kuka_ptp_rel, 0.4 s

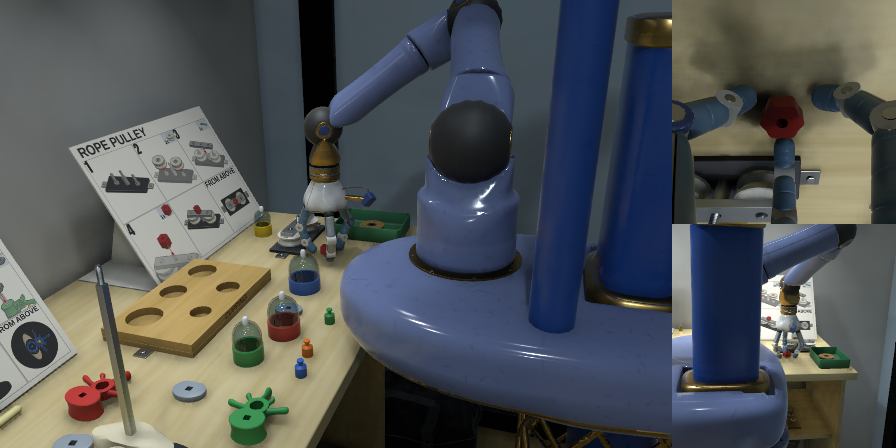R joints -92 -62 -116 122 -78 54 -36, 363 -233 17, 1 -1 -100, 51 86 0, 46, tips 0 -31 146, 27 16 146, -27 16 146. Torso joints 588. Base. Camera -30 780 494, 32 -87 -36, -94 -33 -3

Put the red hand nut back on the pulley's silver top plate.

GRIP(31.3)
SET_thumb({thumb_x 0.0, thumb_y 6.6, thumb_z 0.0})
SET_index({index_x -4.9, index_y -2.6, index_z 0.0})
SET_middle({middle_x 4.9, middle_y -2.6, middle_z 0.0})
